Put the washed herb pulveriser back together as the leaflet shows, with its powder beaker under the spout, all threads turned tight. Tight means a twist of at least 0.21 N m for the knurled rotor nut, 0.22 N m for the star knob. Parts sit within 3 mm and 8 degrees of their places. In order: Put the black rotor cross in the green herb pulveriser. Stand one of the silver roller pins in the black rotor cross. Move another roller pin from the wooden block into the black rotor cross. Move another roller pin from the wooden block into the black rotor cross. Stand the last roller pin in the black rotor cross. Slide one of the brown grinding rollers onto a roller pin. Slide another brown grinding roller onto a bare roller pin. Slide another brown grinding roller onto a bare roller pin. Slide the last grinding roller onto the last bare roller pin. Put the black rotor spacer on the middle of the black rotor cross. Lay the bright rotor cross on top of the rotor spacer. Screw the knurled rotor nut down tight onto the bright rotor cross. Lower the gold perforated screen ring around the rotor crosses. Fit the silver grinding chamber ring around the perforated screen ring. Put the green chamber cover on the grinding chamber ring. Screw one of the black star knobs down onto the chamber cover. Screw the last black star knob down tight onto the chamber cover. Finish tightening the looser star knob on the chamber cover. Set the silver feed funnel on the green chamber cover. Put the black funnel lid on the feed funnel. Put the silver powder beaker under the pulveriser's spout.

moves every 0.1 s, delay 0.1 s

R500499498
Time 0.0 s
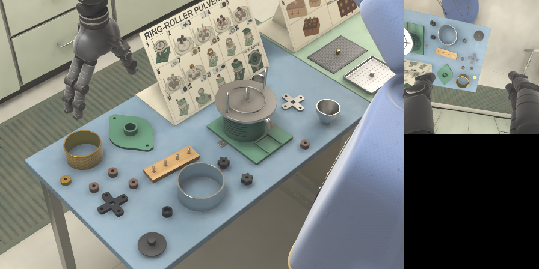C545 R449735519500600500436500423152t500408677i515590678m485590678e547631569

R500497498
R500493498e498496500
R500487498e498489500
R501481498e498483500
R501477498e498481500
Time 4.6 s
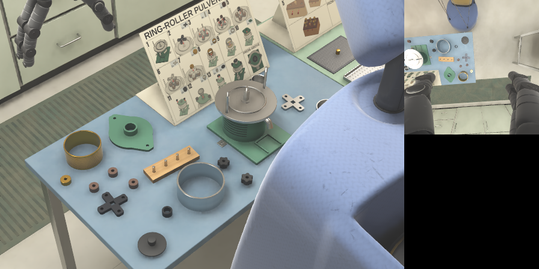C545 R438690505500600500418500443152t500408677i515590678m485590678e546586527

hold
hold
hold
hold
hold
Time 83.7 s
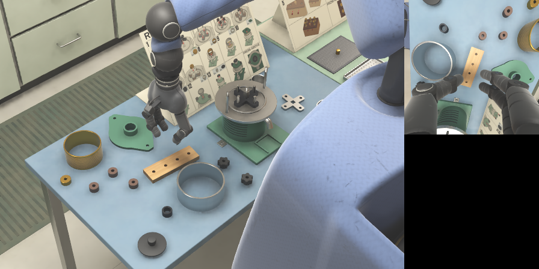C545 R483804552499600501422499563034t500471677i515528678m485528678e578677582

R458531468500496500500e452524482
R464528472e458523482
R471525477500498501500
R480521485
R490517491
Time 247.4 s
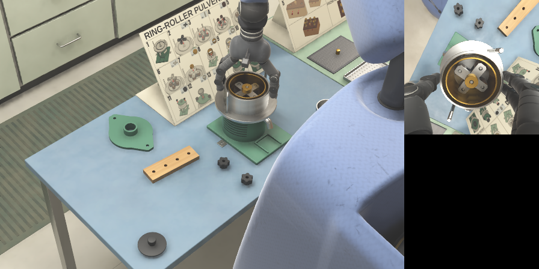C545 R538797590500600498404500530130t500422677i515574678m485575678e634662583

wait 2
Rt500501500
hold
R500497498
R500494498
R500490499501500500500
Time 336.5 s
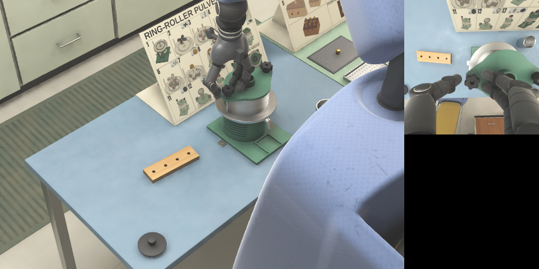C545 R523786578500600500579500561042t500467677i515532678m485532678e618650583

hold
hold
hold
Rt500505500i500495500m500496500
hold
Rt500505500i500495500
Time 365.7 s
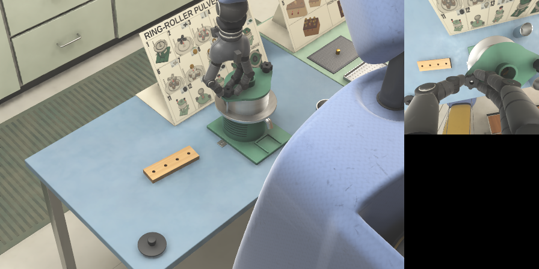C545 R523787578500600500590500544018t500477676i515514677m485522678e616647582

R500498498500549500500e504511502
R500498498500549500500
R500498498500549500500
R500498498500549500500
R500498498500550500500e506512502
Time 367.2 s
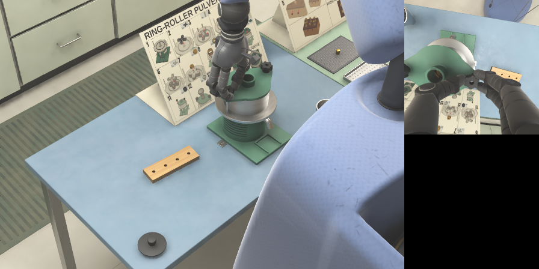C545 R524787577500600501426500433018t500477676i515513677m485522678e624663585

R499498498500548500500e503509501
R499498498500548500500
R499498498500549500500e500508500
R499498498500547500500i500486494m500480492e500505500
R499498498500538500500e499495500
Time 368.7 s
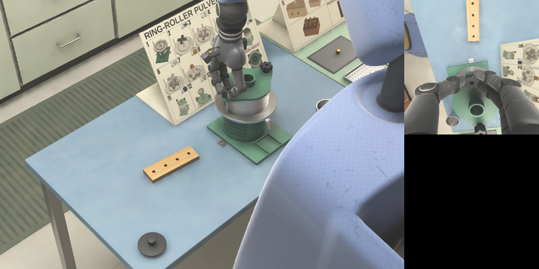C545 R523787577500600500450500587018t500477676i515513678m485522678e623665585

Rt500516493i500488495m500482493
Rt500513495i500491496m500486495
R500498497500499500500t500505499i500497499m500495499
R500498497501497500500t500499500i500501500m500501500
R500498498501495500500t500498500i500502500m500502500
R500498498500492500500t500497500i500503500m500503500
R501499498500484500500t500496500i500503500m500503500
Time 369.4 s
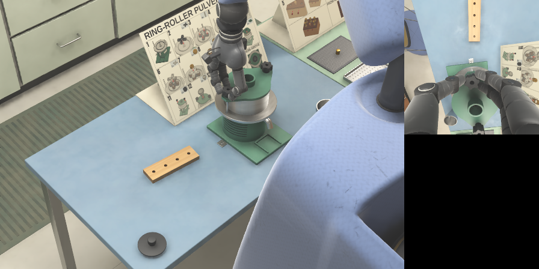C545 R523787577500600501446499584023t500475676i515516678m485525678e623665585

R501499498500475500500t500490500i500516499m500509499
R500499498500465499500t500493500i500518499m500506499e497494500
R500498499500457499500t500496500i500514499
R500498499500454500500i500504500m500501500
R502499499500454500500e501493499
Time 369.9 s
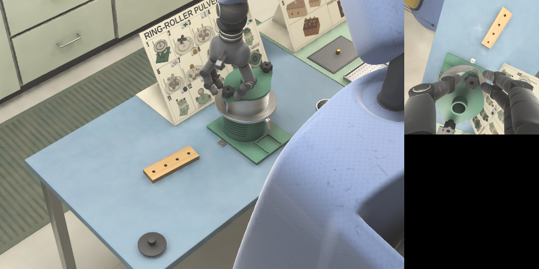C545 R523787577500600500411500545043t500467676i515533677m485532678e623662584

R502498499500453500500
R501498499500453500500
R500498499500454500500e498492499
R500499499500454499500
R500498499500453500500e498492499
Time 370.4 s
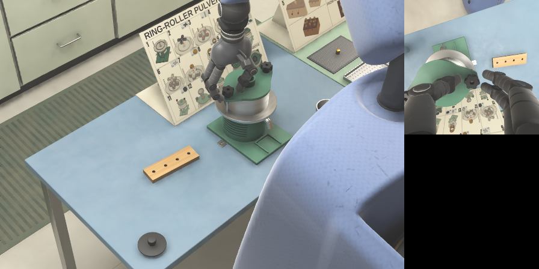C545 R524787577500600500412500452043t500467676i515532678m485532678e622658584

R501498500500453500500
R500498500501457500500e497492499
R500499499500473500500
hold
hold
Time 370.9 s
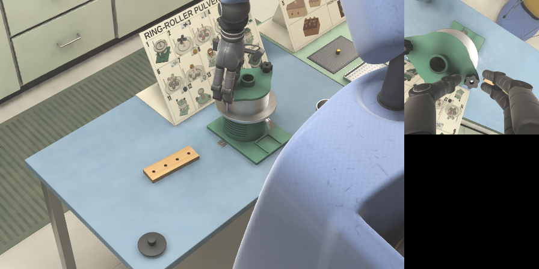C545 R524787577500600500462500408043t500467676i515532678m485532678e620653583

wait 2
Rt500504500i500496500m500496500
hold
Rt500504500i500496500m500496500
Rt500504500i500496500m500496500
Rt500504500i500496500m500496500
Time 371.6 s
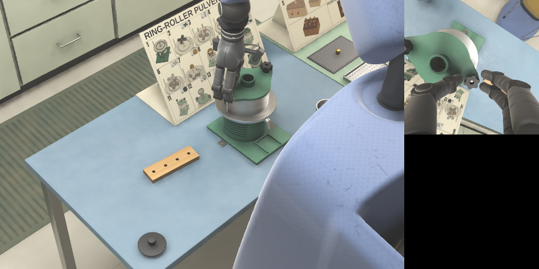C545 R524787577500600500462500407036t500470676i515529678m485529678e621653583

Rt500504500i500496500m500496500
Rt500504500i500496500m500496500
Rt500499500i500496500m500496500
Ri500496500m500496500
Ri500496500m500501500
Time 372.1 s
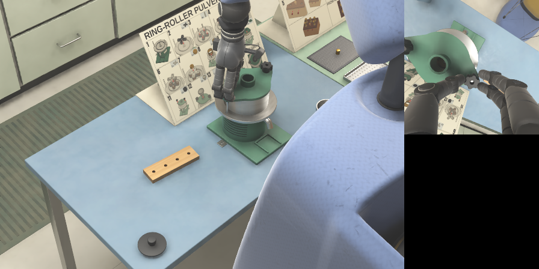C545 R524787577500600500462500407026t500474676i515523678m485524678e621653583

Ri500496500
Ri500496500
Ri500496500
Ri500496500
Ri500496500
Rt500504499i500498499m500497499
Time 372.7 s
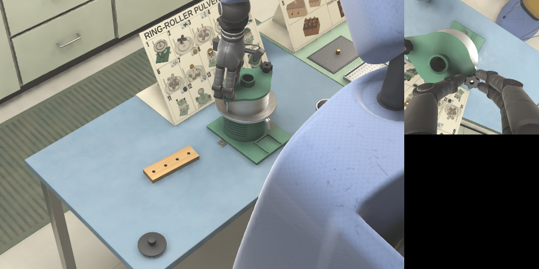C545 R524787577500600500462500407025t500473676i515517678m485524678e621653583

Rt500512496i500492497m500490497
Rt500513496i500491496m500490497
R499499498501506500500t500509497i500493497m500493498
R499499498501517500500t500511496i500491496m500491497
R499498499500524500500t500513495i500490496m500489496
R499498499500527500500t500515495i500490496m500487496e503507501
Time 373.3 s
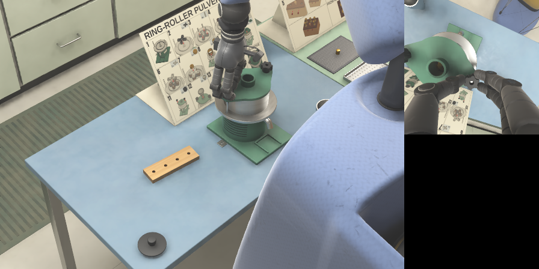C545 R524787577500600500452500412019t500476675i515514677m485522677e621654583

R499498499500528500500t500516494i500488496m500485495
R499498499501528500500t500518493i500487495m500483494
R499498499501528500500e502506501
R499498499500528500500t500519492i500486494m500481493
R499498499500528500500
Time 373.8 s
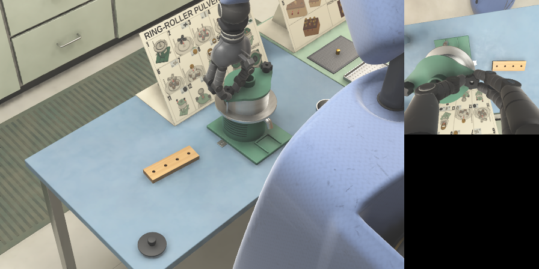C545 R524787577500600500415500447018t500477675i515514677m485522677e622657584

R499498499500528500500e503507501
R499498499500528500500
R499498499501528500500e500504500
R499498499501524500500
R500498499500516500500
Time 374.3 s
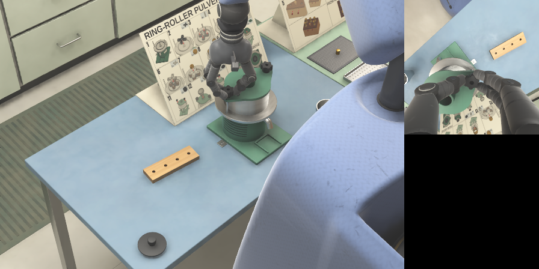C545 R524787577500600501400500500018t500477675i515513677m485522677e622660584

R500498499500511500500
R500498499500510500500
R500498499500510500500
R500498499500510500500
R500498498500497500500
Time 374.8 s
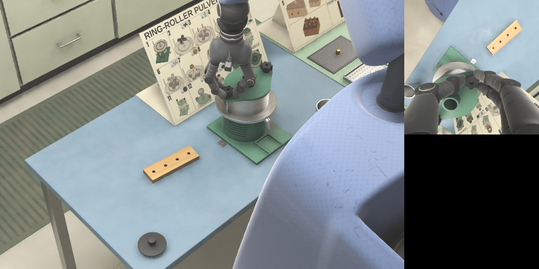C545 R523787577500600500402500520018t500477675i515513677m485522677e623661584

hold
hold
hold
hold
R500498499500506500500
R500498499500510500500
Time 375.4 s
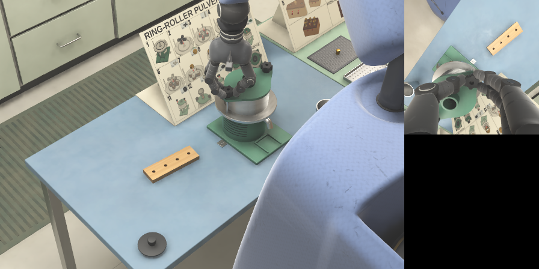C545 R523787577500600500401500516017t500477675i515513677m485522677e623662584

hold
Ri500488495
hold
hold
R500498499500502500500
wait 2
Rt500510497i500494498m500490497
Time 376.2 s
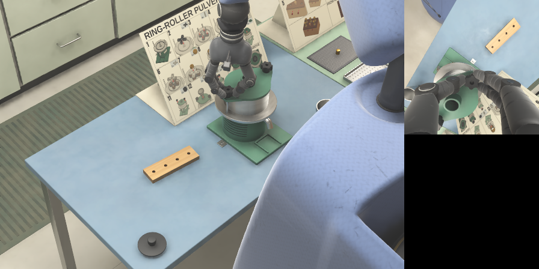C545 R523787577500600500403500523018t500477675i515513677m485523677e624662584

Rt500501500i500499500m500499500
Rt500498500i500501500m500501500
Rt500497500i500503500m500502500
R500499499t500497500i500504500m500503500
Rt500492500i500514500m500508500
Ri500520501m500509500
Rt500495501i500522501m500505500
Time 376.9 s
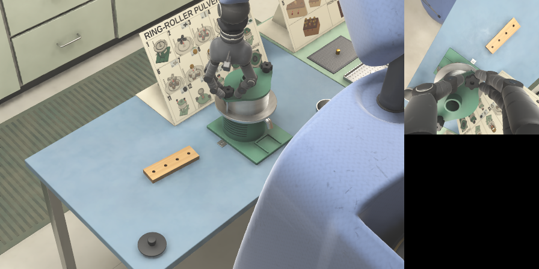C545 R524787576500600500403500524027t500472676i515516677m485528678e624663584

Ri500512501m500501500
Ri500502500
Ri500497500
hold
R500496498
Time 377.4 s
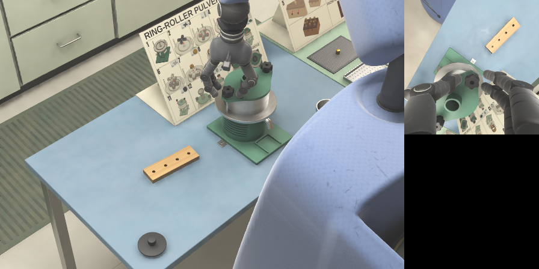C545 R524787577500600500403500525044t500467677i515534678m485532678e624662584

R500491498
R501485500
R504479503e508489498
R513479511500493500500e515485496
R524484521500481499500e526491496
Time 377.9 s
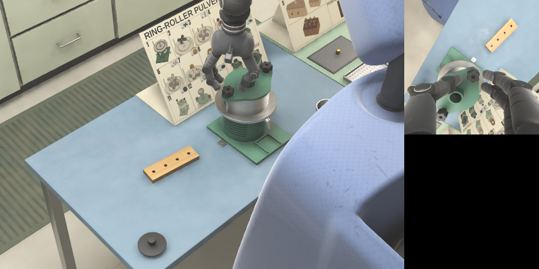C545 R525780578499600500403499523043t500467677i515532678m485532678e626659584

R533491529500471499500t500499500e532497495
R537496532500466500500e533495493
R537499533500465500500
R536500533501465499500
R532505529501470499500
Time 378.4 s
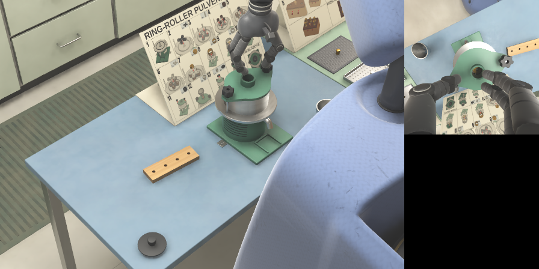C545 R544778595499600499406499466044t500466677i515532678m485532678e642655580

R523513520501482499500
R514517511501493499500
R505516503e501506501
R500511500
R499505499500500500500
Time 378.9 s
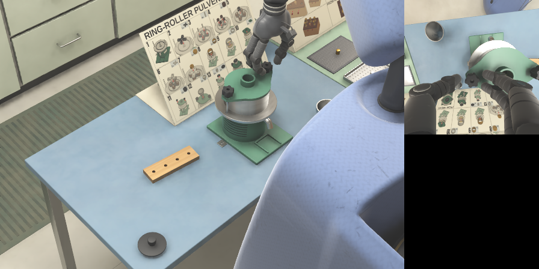C545 R553786603500600500416500445044t500466677i515532678m485532678e649658579

R501502498
hold
R500499498
hold
hold
hold
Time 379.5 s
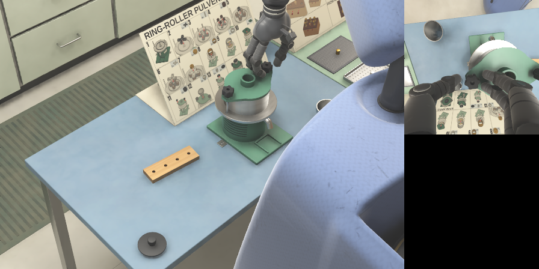C545 R553787603500600500416500445044t500466677i515532678m485532678e649659579

Rt500505500i500496500m500495500
hold
Rt500505500i500496500
Rt500505500i500496500m500495500
Rt500505500i500496500
Rt500505500i500496500m500496500
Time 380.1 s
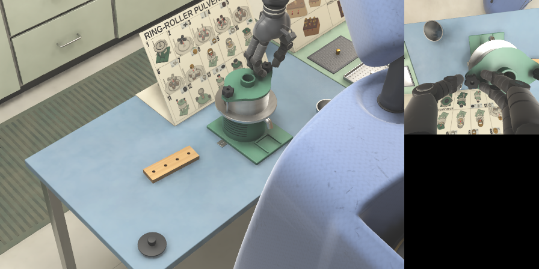C545 R553787603500600500416500445033t500472677i515528678m485527678e649659579

Rt500505500i500496500m500496500
Rt500501500i500496500m500495500
Ri500496500m500501500
Ri500496501m500501500
Ri500496500
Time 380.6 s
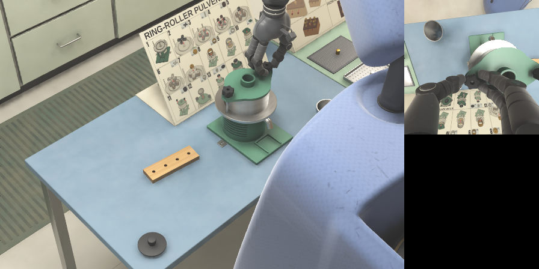C545 R553787603500600500416500445025t500475677i515522678m485524678e649659579

Ri500495500
Ri500495500
Ri500495500
Rt500504499i500498499m500497499
Rt500510496i500494497m500492497
Rt500515495i500491496m500489497
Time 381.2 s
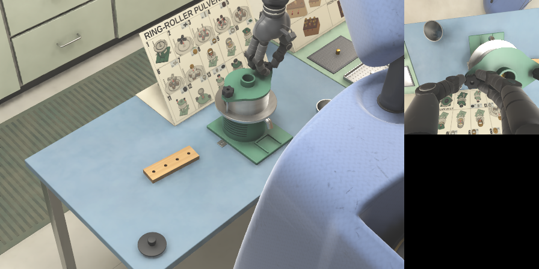C545 R553787603500600500416500445022t500476677i515517678m485524678e649659579

Rt500516494i500489496m500488497
R499498499501504500500t500517493i500488495m500487496
R498498499501513500500t500519492i500486494m500485495
R497498499500521500500t500521491i500485494m500483494
R497498500500525500500t500521491m500482494
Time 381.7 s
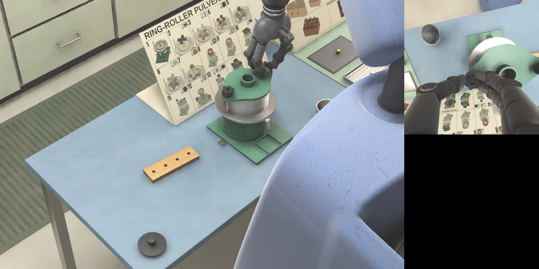C545 R553787603500600500410500457018t500478676i515515677m485523678e649659579

R498497500500526500500e499504501
R498497500500526501500
R498498500501527501500
R498497500501527500500
R498497500500527500500e498504501
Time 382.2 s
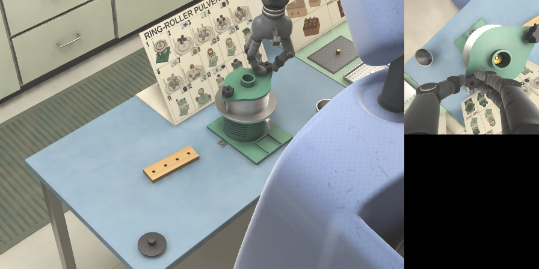C545 R552787603500600500400500499018t500478676i515514677m485523678e650662580

R498497500500527500500
R498497500500527500500
R498497500500527500500
R498497500501527500500e502503500
R498497500501528501500
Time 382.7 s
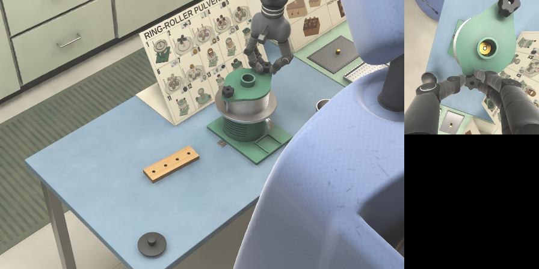C545 R552787603500600499411500546018t500478676i515514677m485523678e650665580

R499497500500528501500
R499497500500527500500
R499497500500524500500e500502500
R498497499500517500500
R499497499500512500500
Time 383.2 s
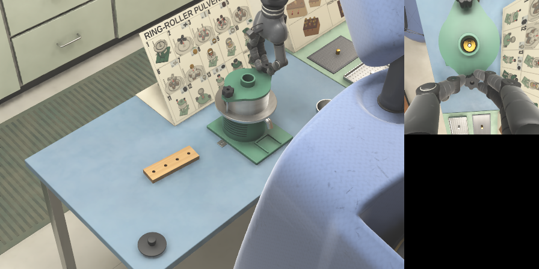C545 R551787603499600500445500584017t500478676i515513677m485523678e651666580

R499497500500511500500
R499497499500510500500
R499497499500510500500
R500498499500498500500
hold
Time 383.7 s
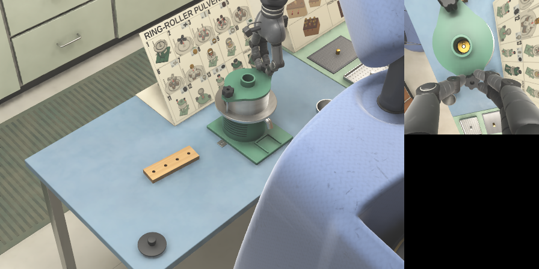C545 R551787603500600500459500591017t500478676i515513677m485523678e651667580

hold
hold
R500498498500501500500
R500498498500502500500
R500498498500506500500
R500498498500509500500
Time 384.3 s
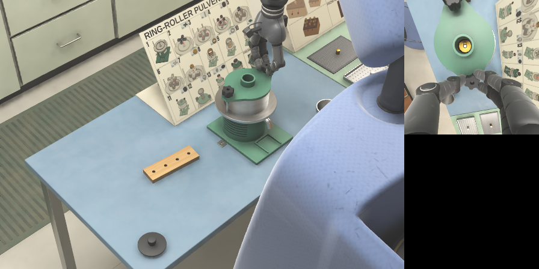C545 R551787603500600500456500590017t500478676i515514677m485523678e651667580

hold
R500498499500503500500i500488495m500481493
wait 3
Rt500515494i500492496m500486495
Rt500504499i500498499m500496499
Rt500499500i500501500m500501500
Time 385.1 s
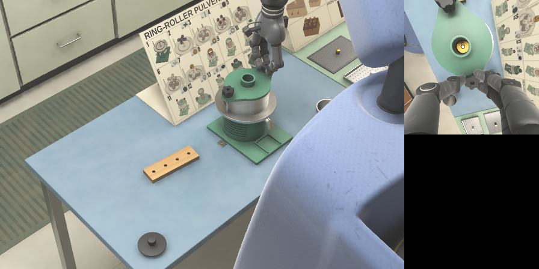C545 R551787603499600500461500592019t500477676i515514677m485525678e651668580

Rt500498500i500502500m500502500
Rt500497500i500504500m500503500
Rt500496500i500506500m500504500
Rt500486500i500523501m500513500
Rt500479500i500528501m500519500
Rt500474500i500538500m500525500
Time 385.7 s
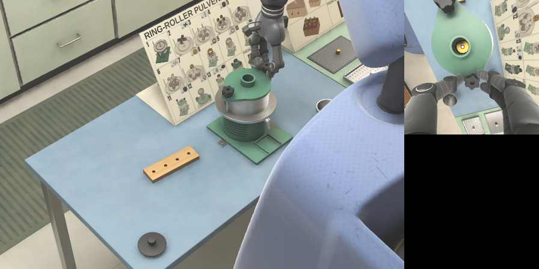C545 R551787603500600500462500593040t500467677i515526677m485533678e651668580

Rt500483500i500524500m500516500
Ri500512500
Ri500501500
Rt500499500
hold
R500497498
R500493498
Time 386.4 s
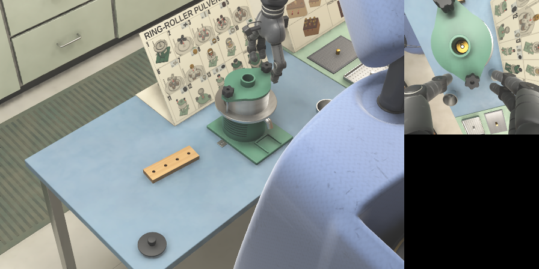C545 R551787603499600500463500593083t500447677i515553678m485552678e651668580

R500487498
R501477498e501485498
R508471498e505474495
R524473496e522479490
R540481494
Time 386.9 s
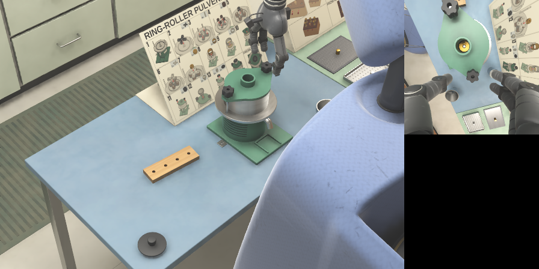C545 R553779603499600500463500593084t500446677i515553678m485553678e653661578

R552491493
R557502493
R555516493500500499500e544514480
R550527493
R542537494
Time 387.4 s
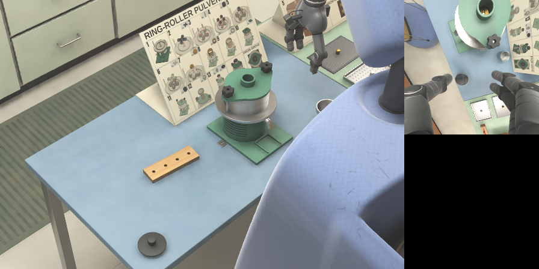C545 R580778600499600500463500593084t500446677i515553678m485553678e679663568

R536544494
R530548495e517520491
R523547496
R514541497
R508534497
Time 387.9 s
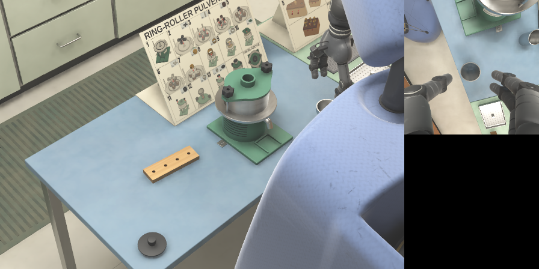C545 R599802598500600500463500593084t500446677i515553678m485553678e690673562

R503524498
R501516498
R500509498
R500503499
R500500499
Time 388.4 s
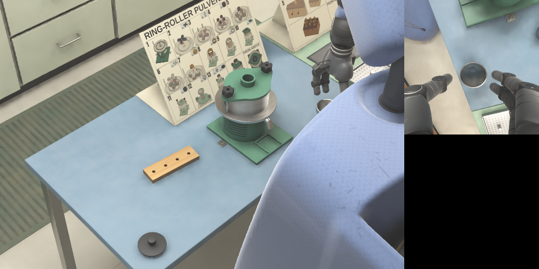C545 R601815598500600500463500593084t500446677i515553678m485553678e690678563

hold
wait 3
R499499499
R499502499
R498503499
R499503499500499500500
